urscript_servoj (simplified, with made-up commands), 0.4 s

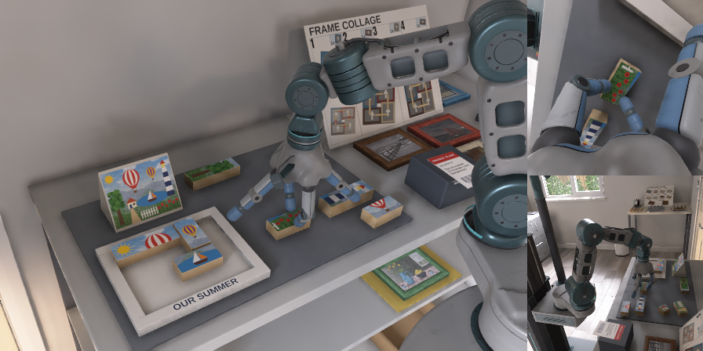R joints 31 -74 12 109 0 59 60, 461 155 43, 0 0 -100, 95 -30 0, 27, tips 0 -22 157, 124 0 138, 0 24 158, -124 0 138. Torso joints 511. Camera -99 644 655, 66 -48 -58, -56 -83 5
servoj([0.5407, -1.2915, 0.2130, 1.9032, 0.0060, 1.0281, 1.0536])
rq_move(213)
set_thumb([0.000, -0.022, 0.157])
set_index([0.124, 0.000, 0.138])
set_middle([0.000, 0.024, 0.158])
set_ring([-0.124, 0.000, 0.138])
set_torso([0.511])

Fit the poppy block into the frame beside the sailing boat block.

servoj([0.5410, -1.2903, 0.2221, 1.9071, 0.0074, 1.0166, 1.0514])
rq_move(241)
set_thumb([0.000, -0.009, 0.152])
set_index([0.116, 0.000, 0.145])
set_middle([0.000, 0.002, 0.147])
set_ring([-0.116, 0.000, 0.145])
